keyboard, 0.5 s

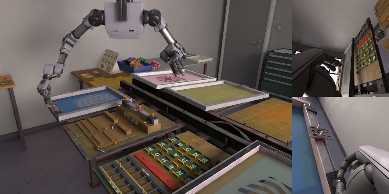R -746 628 1595, 1 100 1, -23 1 -97, 0, tips 15 35 108, 22 55 110, 5 44 64, -12 42 56, -28 39 52. L 213 386 1380, 48 74 -47, 45 26 86, 96, tips 15 12 123, 26 -105 124, 5 -106 125, -16 -106 122, -40 -102 103. Base. Camera 668, 0 36 93, 100 0 0

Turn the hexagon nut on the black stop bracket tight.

R> f1 w3 e48
